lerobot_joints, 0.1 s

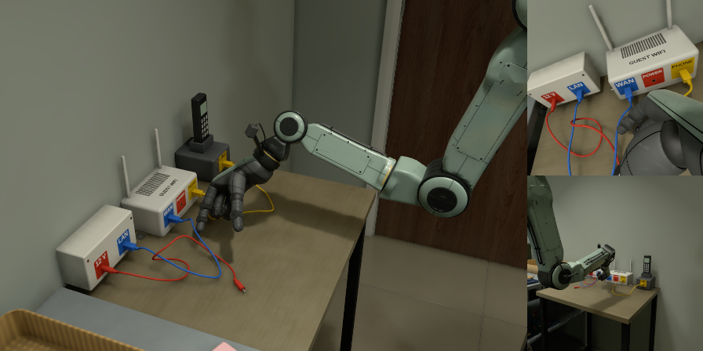R joints 0 9 98 32 -77 42, 615 168 862, -8 81 -58, 88 -22 -43, 72, tips 20 -7 149, 20 115 150, 8 53 90, -13 49 80. Torso joints 650. Base. Camera 133 1035 1608, 34 -78 -53, -92 -40 0
{"j1.pos": 0.2, "j2.pos": 9.0, "j3.pos": 98.5, "j4.pos": 32.2, "j5.pos": -77.3, "j6.pos": 42.4, "grip.pos": 63, "thumb_x.pos": 19.8, "thumb_y.pos": -7.1, "thumb_z.pos": 148.6, "index_x.pos": 19.6, "index_y.pos": 115.4, "index_z.pos": 150.2, "middle_x.pos": 8.1, "middle_y.pos": 52.8, "middle_z.pos": 89.8, "ring_x.pos": -13.4, "ring_y.pos": 48.7, "ring_z.pos": 79.7, "t1.pos": 649.9, "forward.pos": 0.0, "left.pos": 0.0, "turn_left.pos": 0.0}

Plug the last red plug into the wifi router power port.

{"j1.pos": 0.2, "j2.pos": 9.2, "j3.pos": 97.7, "j4.pos": 34.3, "j5.pos": -77.4, "j6.pos": 34.3, "grip.pos": 52, "thumb_x.pos": 19.8, "thumb_y.pos": 1.3, "thumb_z.pos": 148.9, "index_x.pos": 19.7, "index_y.pos": 105.4, "index_z.pos": 150.2, "middle_x.pos": 8.1, "middle_y.pos": 52.8, "middle_z.pos": 89.8, "ring_x.pos": -13.4, "ring_y.pos": 48.8, "ring_z.pos": 79.3, "t1.pos": 649.9, "forward.pos": 0.2, "left.pos": 0.0, "turn_left.pos": 0.0}
